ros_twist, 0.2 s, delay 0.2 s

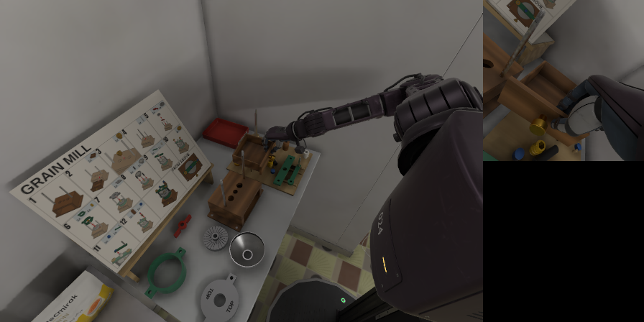R 360 -412 137, 22 -5 -97, 96 -17 22, 8, tips 13 29 105, 18 49 107, 5 49 106, -9 34 55, -18 33 50. Base. Camera 262 182 742, 22 -63 -74, -96 -29 -4

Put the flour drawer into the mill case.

twist: {linear: {x: -0.030, y: 0.010, z: 0.004}, angular: {x: 0.01, y: -0.03, z: -0.02}}
gripper: {position: 0.000}
thumb: {thumb_x: 0.000, thumb_y: 0.000, thumb_z: 0.000}
index: {index_x: 0.000, index_y: 0.000, index_z: 0.000}
middle: {middle_x: 0.000, middle_y: 0.000, middle_z: 0.000}
ring: {ring_x: 0.000, ring_y: 0.000, ring_z: 0.000}
little: {little_x: 0.000, little_y: 0.000, little_z: 0.000}
cmd_vel: {linear: {x: 0.000, y: 0.000}, angular: {z: 0.00}}
